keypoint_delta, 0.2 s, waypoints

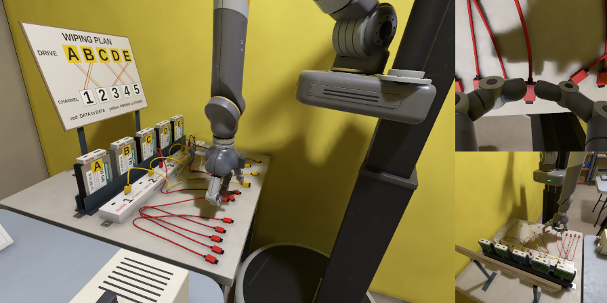R 8 398 580, 2 100 6, 35 -6 94, 7, tips 0 -17 158, 30 114 165, 0 13 160, -30 115 165. Base. Camera 454, 3 39 92, 100 -8 0

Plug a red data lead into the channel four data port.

R499492500504500507499501493t500506497i500497503m500491495r500501499 B500500500
